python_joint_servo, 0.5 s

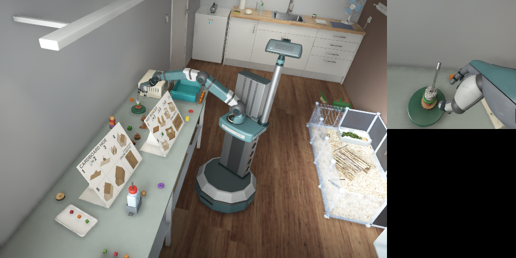R joints 67 53 55 30 33, 388 -711 911, 36 -2 -93, -6 -100 0, 31, tips 15 15 124, 15 78 125, 7 44 74. Torso joints 514. Base. Camera 1611 854 2074, -62 -50 -60, -67 74 8
arm.servo_j([1.178, 0.919, 0.966, 0.525, 0.575])
arm.gripper.move(0.031)
arm.move_thumb(0.015, 0.015, 0.124)
arm.move_index(0.015, 0.078, 0.125)
arm.move_middle(0.007, 0.044, 0.074)
torso.move(0.514)
base.move(0.000, 0.000, 0.000)

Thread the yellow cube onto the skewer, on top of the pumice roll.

arm.servo_j([1.182, 0.915, 0.966, 0.531, 0.571])
arm.gripper.move(0.032)
arm.move_index(0.015, 0.079, 0.125)
base.move(-0.002, 0.000, 0.000)
